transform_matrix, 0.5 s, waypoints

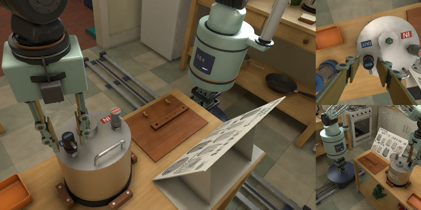R 989 212 268, 0 0 -100, -93 35 0, 49. Camera 1094 581 720, -54 -49 -69, -73 68 9
matrix: -0.355 -0.935 0.002 0.989 -0.935 0.355 -0.001 0.212 0.000 -0.002 -1.000 0.268; gripper: 0.049

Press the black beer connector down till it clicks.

matrix: -0.355 -0.935 0.000 0.989 -0.935 0.355 -0.001 0.212 0.001 -0.001 -1.000 0.292
